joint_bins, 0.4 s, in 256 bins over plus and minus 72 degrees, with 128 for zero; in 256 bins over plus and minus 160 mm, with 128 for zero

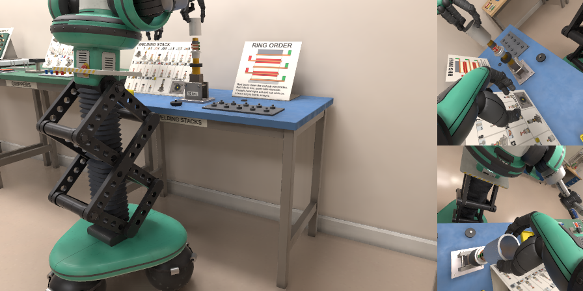R joints 113 19 -89 64 138 -109 -94, 467 -43 1116, 0 0 -100, -87 49 0, 47, tips 15 10 124, 24 72 125, 7 73 125, -10 42 56, -22 42 51. L joints 74 61 -49 101 113 -90 -50, 455 216 1040, 0 0 -100, 0 100 0, 36, tips 15 -21 124, 24 -73 126, 6 -72 125, -10 -40 66, -21 -39 60. Torso joints 242. Base. Camera -790 -1147 1049, 76 58 -30, 61 -79 -1

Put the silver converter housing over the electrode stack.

125 130 128 133 126 131 128 87 128 128 128 128 128 128 128 128 128 128 128 128 128 128 128 128 128 128 128 128 128 128 96 128 128 128 128 128 128 128 128 128 128 128 128 128 128 128 128 128 128 128
